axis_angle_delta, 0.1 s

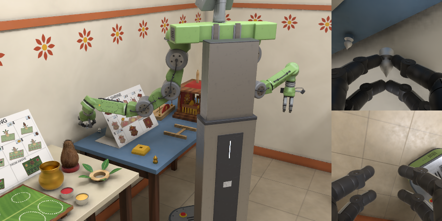R 182 -563 160, 0 0 -100, -84 54 0, 30, tips 19 -23 147, 18 23 147, -18 23 146, -18 -23 146. L 426 663 109, 70 8 -71, -11 99 1, 10, tips 19 12 147, 18 -14 147, -18 -7 144, -18 5 144. Base. Camera -1577 727 895, 90 -26 -34, -27 -96 0

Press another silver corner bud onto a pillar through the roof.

right position: 0.0 0.0 0.0; rotation: 0.68 -0.73 -0.03 0.1; gripper: 3.0; thumb: 0.0 0.0 0.0; index: 0.0 0.1 0.0; middle: 0.0 0.0 0.0; ring: 0.0 0.0 0.0
left position: 0.2 -0.1 5.6; rotation: -0.35 -0.14 -0.92 1.9; gripper: 0.0; thumb: 0.0 -1.1 -0.5; index: 0.0 1.6 -0.7; middle: 0.0 0.8 -0.3; ring: 0.0 -0.7 -0.3
